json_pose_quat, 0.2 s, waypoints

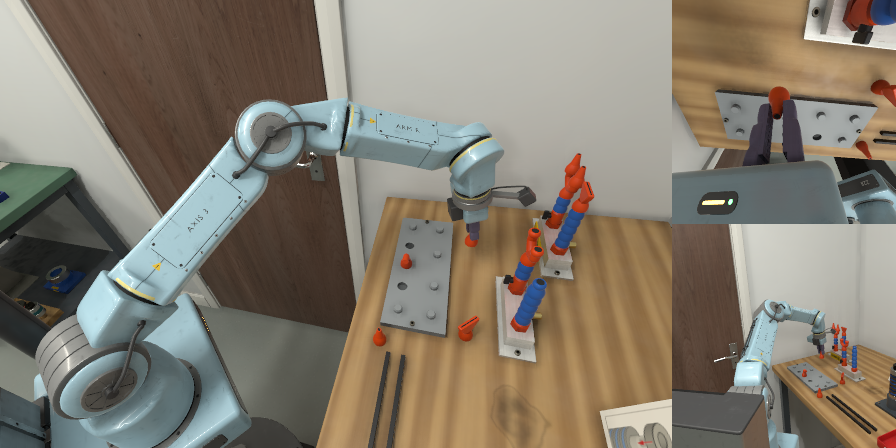R 723 -130 109, 13 -11 -99, -55 -84 2, 12. Camera 263 -406 633, 35 64 -69, 81 -57 -12
{"arm": {"position": [0.723, -0.130, 0.109], "rotation": [0.034, 0.955, -0.285, 0.079], "gripper": 0.012}}

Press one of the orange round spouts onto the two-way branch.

{"arm": {"position": [0.720, -0.152, 0.159], "rotation": [0.037, 0.953, -0.291, 0.072], "gripper": 0.000}}
